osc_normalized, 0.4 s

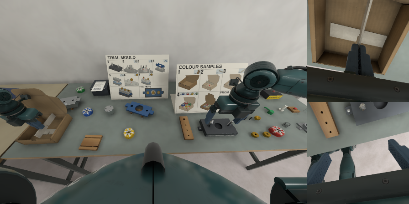R 347 -282 178, -1 -1 -100, -1 -100 1, 110. L 384 579 70, 1 1 -100, 4 -100 -1, 2. Base. Head 0 46. Camera 110 0 533, 70 0 -72, 0 -100 0

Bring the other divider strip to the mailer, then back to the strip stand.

[0.000, 0.000, 0.000, 0.000, 0.000, 0.000, -1.00, -0.002, 0.001, -0.057, 0.000, 0.000, 0.000, 0.94, 0.000, 0.000, 0.000, 0.000, 0.000]
